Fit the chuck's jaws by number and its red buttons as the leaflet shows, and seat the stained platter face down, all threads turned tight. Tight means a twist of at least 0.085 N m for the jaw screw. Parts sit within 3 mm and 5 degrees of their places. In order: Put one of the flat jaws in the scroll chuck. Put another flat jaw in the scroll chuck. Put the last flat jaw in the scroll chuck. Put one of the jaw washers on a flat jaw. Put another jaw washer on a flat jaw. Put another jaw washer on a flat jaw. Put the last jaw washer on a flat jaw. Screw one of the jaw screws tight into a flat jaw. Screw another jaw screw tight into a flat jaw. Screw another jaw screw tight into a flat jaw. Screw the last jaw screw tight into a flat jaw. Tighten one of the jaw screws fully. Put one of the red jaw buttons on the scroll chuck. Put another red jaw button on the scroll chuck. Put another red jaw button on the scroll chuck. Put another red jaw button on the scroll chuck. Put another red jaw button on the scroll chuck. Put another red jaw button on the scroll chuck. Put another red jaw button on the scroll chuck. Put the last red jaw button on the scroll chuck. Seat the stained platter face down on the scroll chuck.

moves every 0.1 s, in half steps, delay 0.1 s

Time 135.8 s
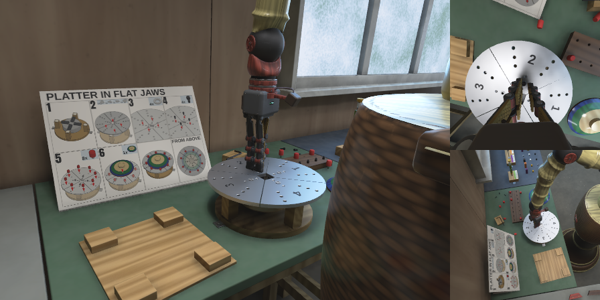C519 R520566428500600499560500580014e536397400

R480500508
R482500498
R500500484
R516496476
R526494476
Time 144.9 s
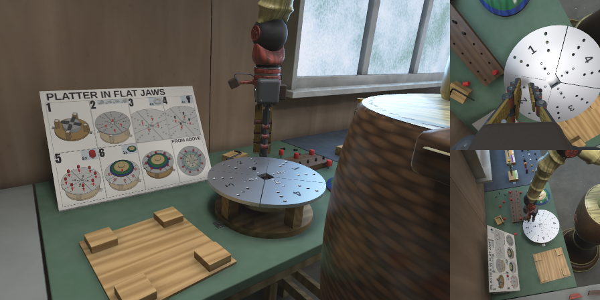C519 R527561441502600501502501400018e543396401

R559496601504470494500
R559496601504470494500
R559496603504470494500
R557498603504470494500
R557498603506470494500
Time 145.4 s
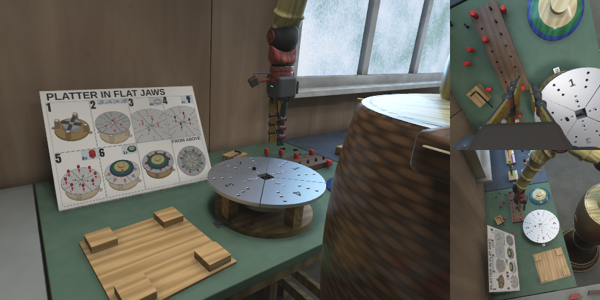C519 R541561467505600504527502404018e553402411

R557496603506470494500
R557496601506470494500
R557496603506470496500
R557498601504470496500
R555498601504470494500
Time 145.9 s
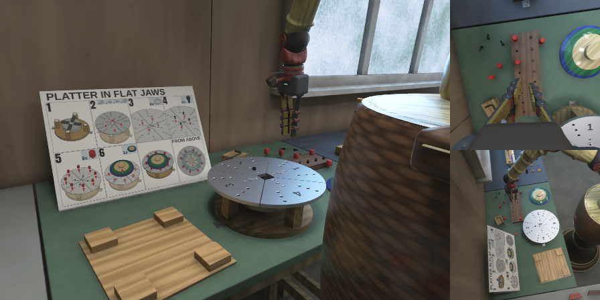C519 R556561493508599509551504414018e562411419

R553502597504470494500
R547518586506470494500
R541540572506472494500
R529568552504472492500
R522584538504472492500
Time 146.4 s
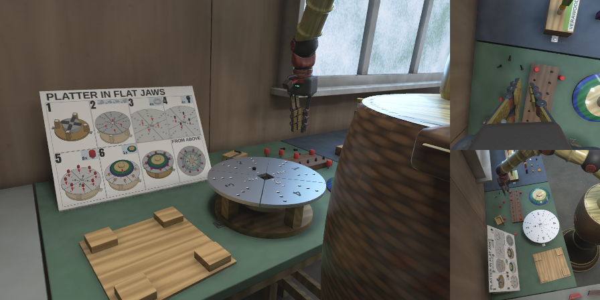C519 R569565517509599513571503430018e569427428

R512586526504476494500
R510570518504482496500
R506550510504490496500
R504530504504496498500
R500514498
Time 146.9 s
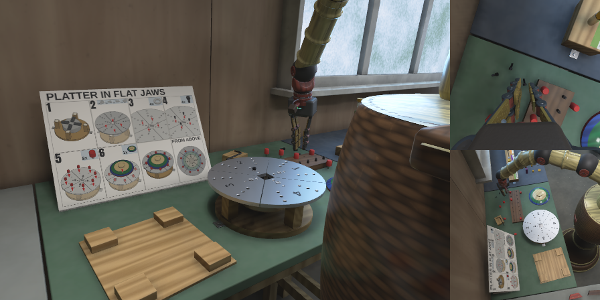C519 R573584524511598516583500444018e570446433

R498502496
hold
hold
hold
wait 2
R498494496
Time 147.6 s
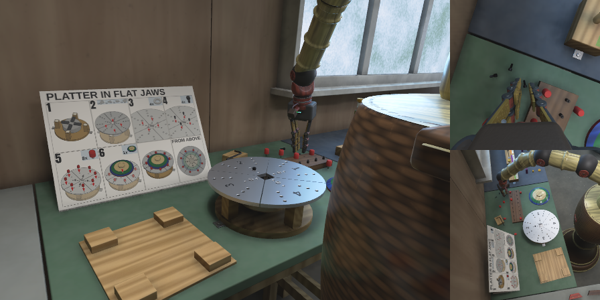C519 R573586525511598517583500444018e570448434

hold
hold
R498496496
hold
hold
R500496496
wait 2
R502506498500488500500
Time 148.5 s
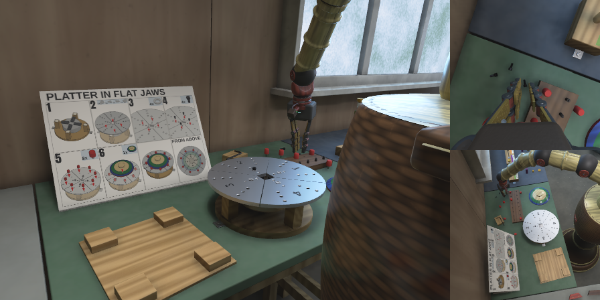C519 R573586524511598517583500444018e570447433

R502516500500478500500
R504522500500482500500
R502514500500490500500
R500506498
hold
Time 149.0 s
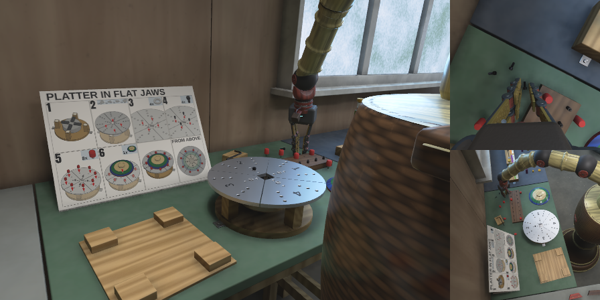C519 R574590525509598518589500454018e571450434

hold
R500504496500500500491
hold
hold
hold
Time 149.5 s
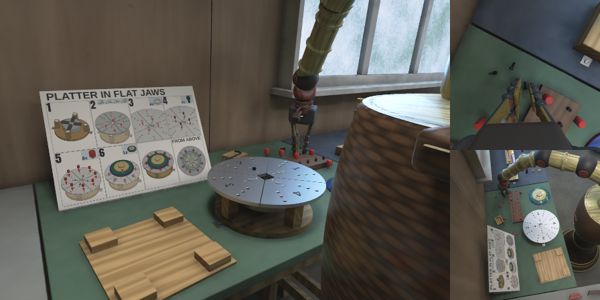C519 R573590525508598517589501454016e572451434

hold
hold
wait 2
R498482490500500498500
R496460484500494496500
R494426478496470494500
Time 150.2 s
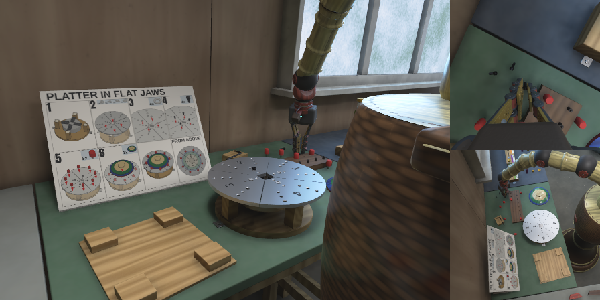C519 R574589525509598517589500454010e572450434

R492406468492444492500
R492396458488424492500
R491404446486414490500
R487428428486410490500
R481458406486410492500
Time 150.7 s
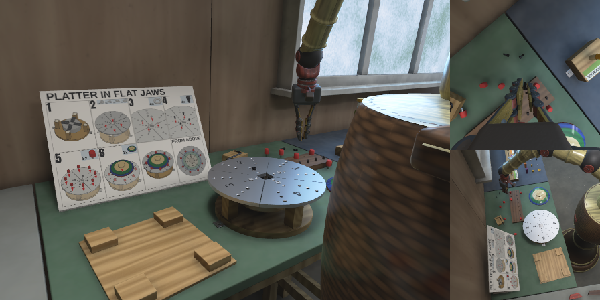C519 R572569517507598516600493500010e571428428

R479482388486410494500
R479490382488410494500
R479496376488408494500
R479496376488408494500
R479496378488410496500
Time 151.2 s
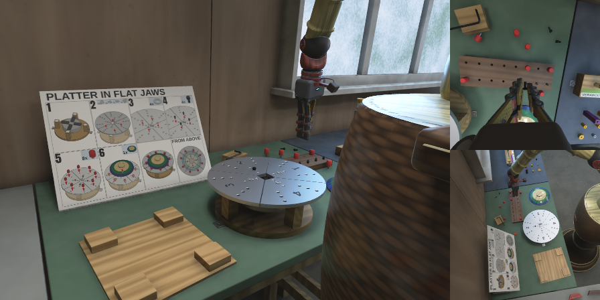C519 R567564491504599511570490571010e569411419

R479498380490410496500
R479498380490410498500
R479498380490410500500
R479496384492414500500
R481496392492420500500
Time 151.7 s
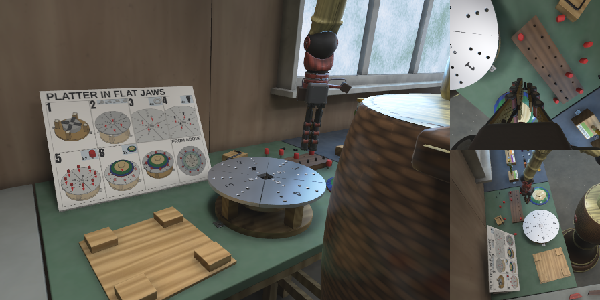C519 R562564461501600505499495600010e567401411

R483496408492432500500
R487498426494446500500
R492506454496466500500
R498512476498482502500
R500510492
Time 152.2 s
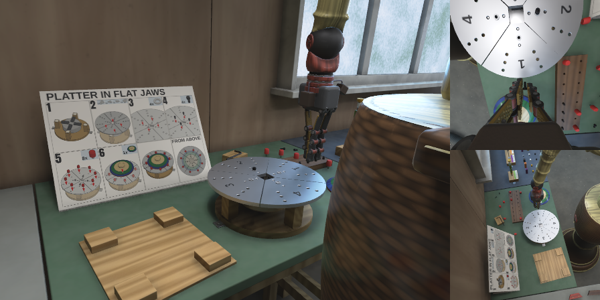C519 R558564440500600501448500585010e563396406

hold
hold
hold
R500496498
hold
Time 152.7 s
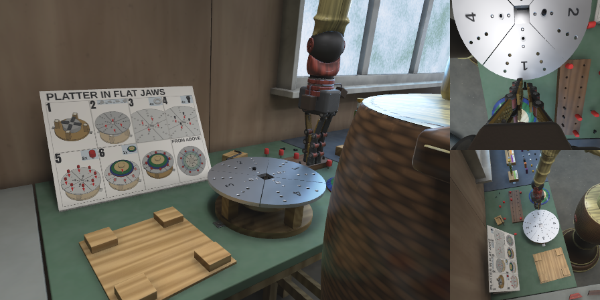C519 R558566440500600500445500584010e564397407

hold
hold
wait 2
R500504498500500498500
R500510498
R498510496
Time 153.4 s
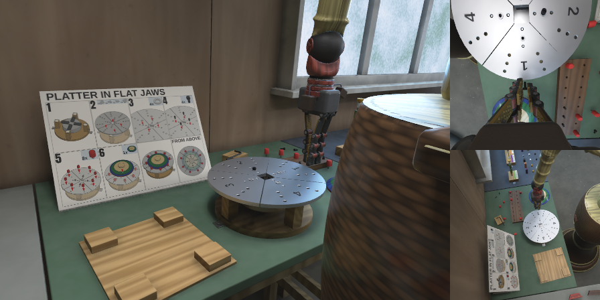C519 R558567440500600500446500584010e563398407

R494502494
R494494494
R496492494
R496490494
R494488494
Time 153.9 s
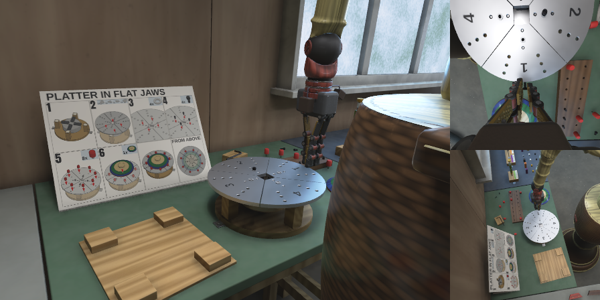C519 R557567439501600500446500584010e562398407

R492488494
R492490492
R492492492
R492494492
R492496494
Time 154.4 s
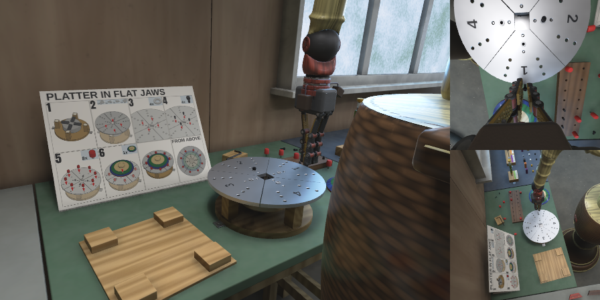C519 R555565438501600500446500584010e561397406

R494498494
R496498494
hold
hold
hold
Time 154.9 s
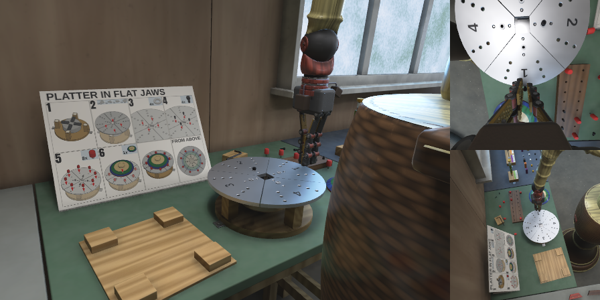C519 R554565437501600500446500584010e560396405

hold
hold
R502498500
hold
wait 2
R502478498
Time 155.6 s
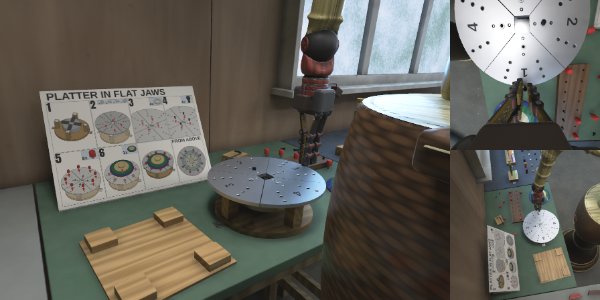C519 R554566437500600500446500584009e560397406

R500460498
R482450488
R460456470
R434472453
R419488443
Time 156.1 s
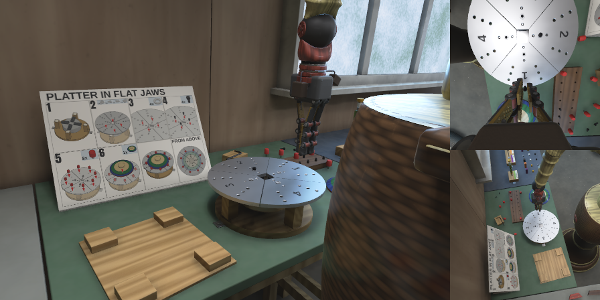C519 R549557434500600500446500584009e559390400

R421498445
R434500455
R460504472
R482510484
hold
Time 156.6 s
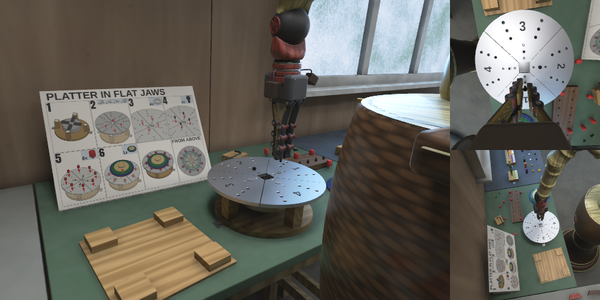C519 R533557424501600500446500584009e547388393

R502502498
R502498500500500502500
hold
hold
hold
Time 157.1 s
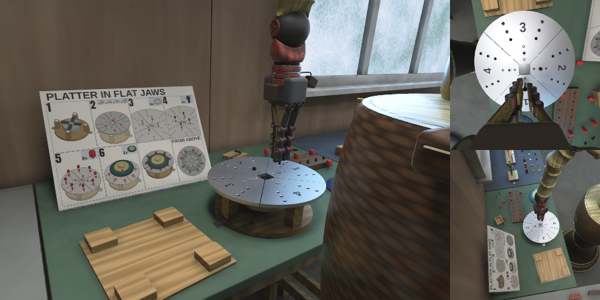C519 R533558424500600500445500584009e546389394

hold
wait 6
R502508500
R502520500
R502524500
R502516500
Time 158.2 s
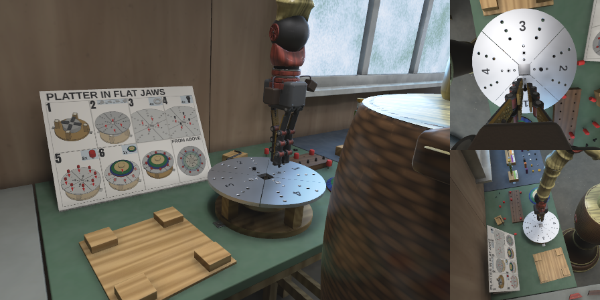C519 R533561424500600500445500584009e545391395

R504512498
R504510498
hold
hold
hold
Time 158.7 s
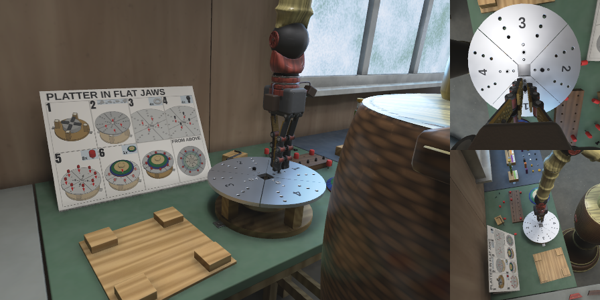C519 R533564424500600500445500584010e545394397

R500502498
R500504498
hold
Re496506518
hold
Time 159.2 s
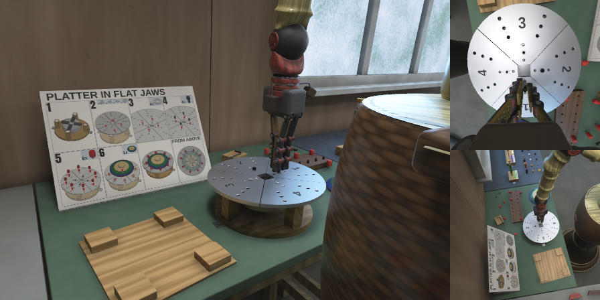C519 R533565424500600500446500584009e544395398

hold
hold
R504504498
R506508500
hold
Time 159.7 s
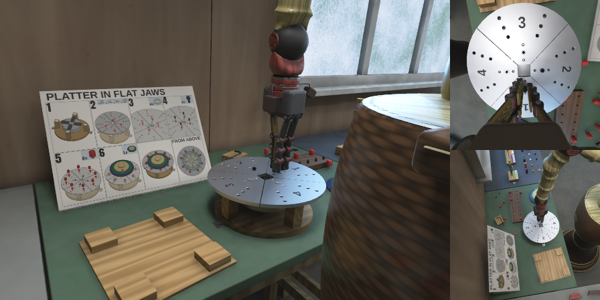C519 R533565424500600500445500584010e544395399

hold
hold
R502500496
hold
R502500496500500500504
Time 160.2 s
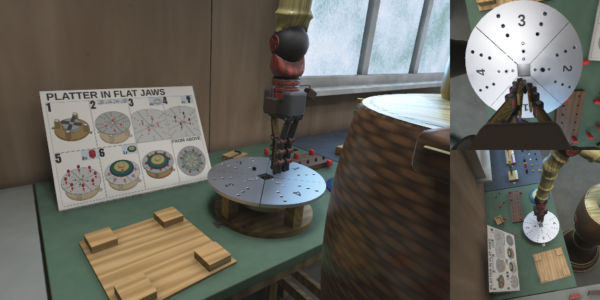C519 R533566424500600500445500584009e544395399

hold
hold
hold
hold
hold
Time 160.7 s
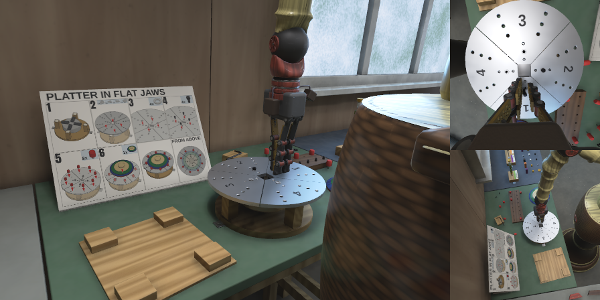C519 R533566424500600500445500584013e544396399

hold
hold
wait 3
R504494500498498502505
R506492502496498506500
R514490506492494512500
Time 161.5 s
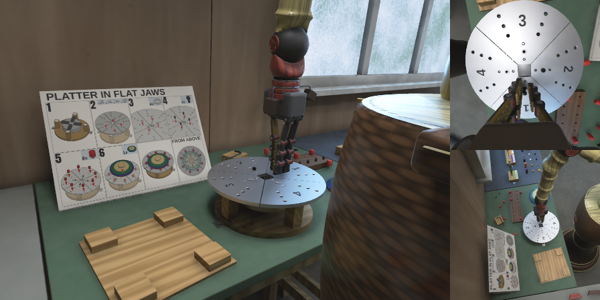C519 R533566424500600500445500584013e544396399

R518492506486492518500
R520494510486490520500
R516496508488490520500
R512496506492492516500
hold
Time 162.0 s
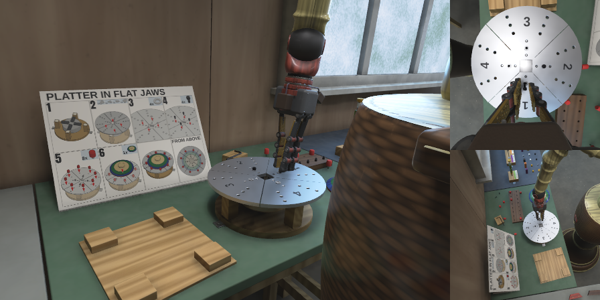C519 R537565426487599490440501580018e555397402

R502496498498500502500
hold
hold
hold
hold
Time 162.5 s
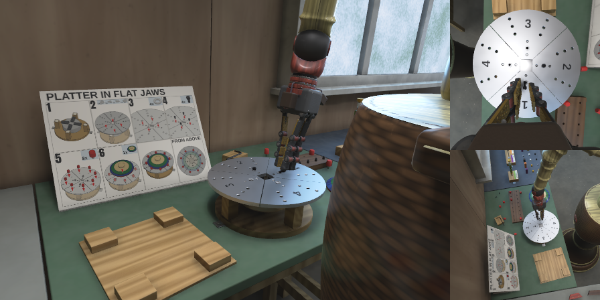C519 R537565426484598487439500579018e557398403

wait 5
R500498498
hold
hold
R500496498
hold
hold
R502506496500498500500
R502512496500498500491
R502510496500498500500
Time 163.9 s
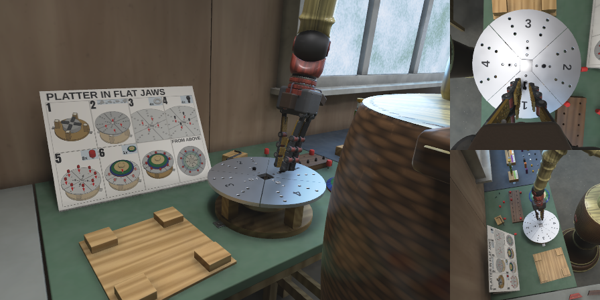C519 R537566426484598487438500579018e557398403

hold
hold
hold
hold
hold
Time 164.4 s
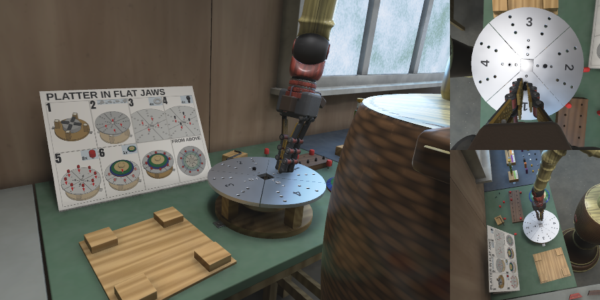C519 R537567426484598487438500578010e556399403

hold
R502494498
R506492502
R514492508
R520494512
R522496516
R522498516
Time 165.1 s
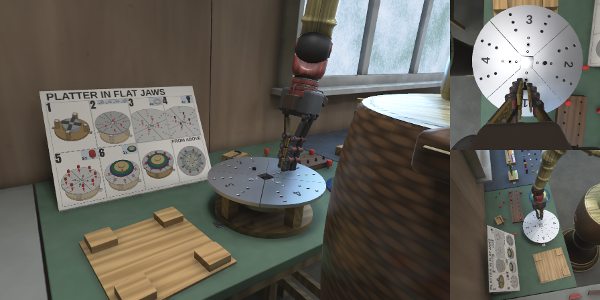C519 R539566428484598487438500578010e558399404

R516502510
R508504502502500500505
hold
hold
hold
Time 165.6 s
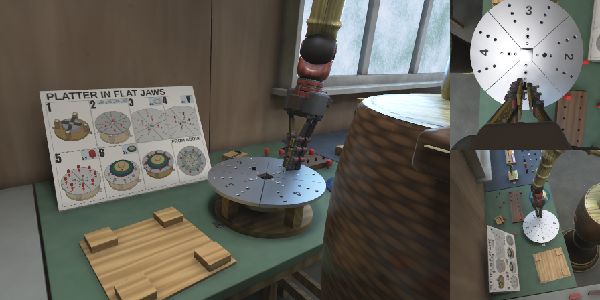C519 R543567430484598488438500578010e561400405

hold
hold
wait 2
R500498498500500500495
hold
hold
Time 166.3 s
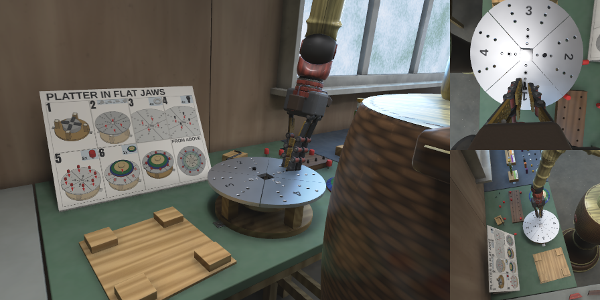C519 R543567430484598488438500578015e561400405

hold
hold
R502498498500500500497
hold
hold
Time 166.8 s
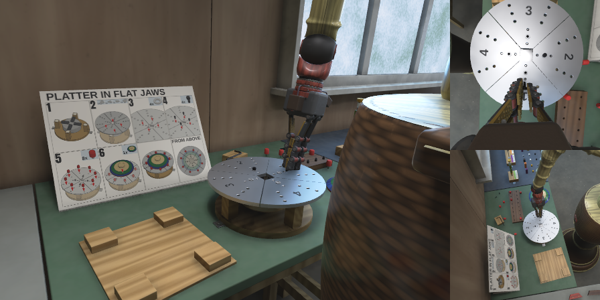C519 R542567430484598488438500578009e560400405

hold
hold
R506480500
R516466508502502498500
R542466524508506490500
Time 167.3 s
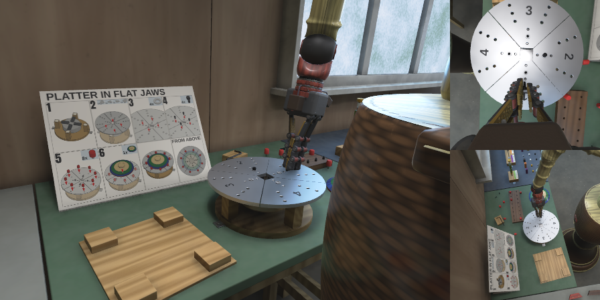C519 R543566430484598487438500578009e561399405

R566484535512510480500
R570498541514512478500
R560508537514512480500
R536516522510508486500
R516522508506504492500
